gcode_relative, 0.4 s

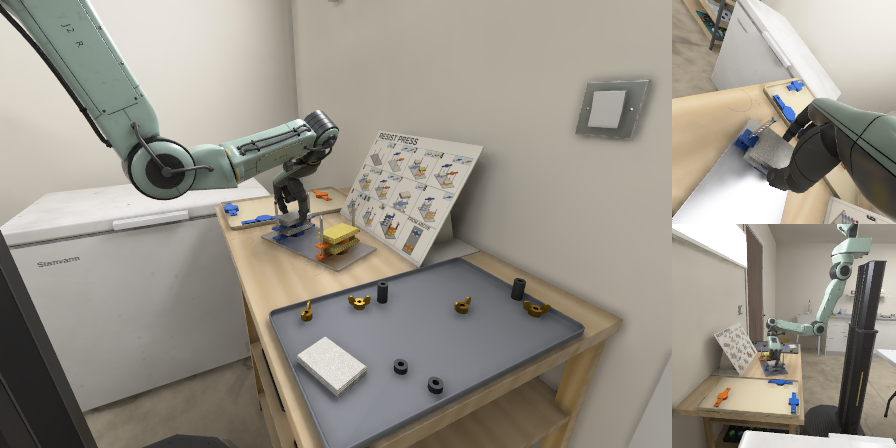R 492 223 70, 10 4 -99, -37 93 0, 35, tips 20 19 148, 19 93 150, 8 54 76, -13 51 67. Base. Camera 247 -593 373, 39 84 -37, 90 -42 -2

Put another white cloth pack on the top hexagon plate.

G91 G1 X0.0 Y0.0 Z0.9 A0.0 B0.0 C0.0 S40.7
M100 (thumb) -0.3 -5.8 0.0
M100 (index) 0.0 6.1 0.0
M100 (middle) 0.0 0.2 1.4
M100 (ring) 0.0 0.1 1.5
